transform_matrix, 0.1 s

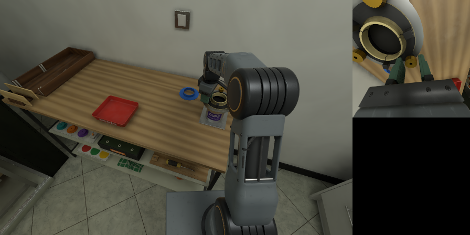R 557 2 159, 1 0 -100, -84 54 -1, 33. Base. Head -2 50. Camera 17 164 661, 64 -2 -77, -4 -100 0
matrix: -0.545 -0.839 0.014 0.557 -0.839 0.545 -0.001 0.002 -0.007 -0.012 -1.000 0.159; gripper: 0.033
base: 0.000 0.000 0.000
head: -0.035 0.873

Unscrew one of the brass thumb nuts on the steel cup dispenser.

matrix: -0.895 -0.446 0.014 0.557 -0.446 0.895 0.000 0.001 -0.013 -0.006 -1.000 0.159
head: -0.032 0.873
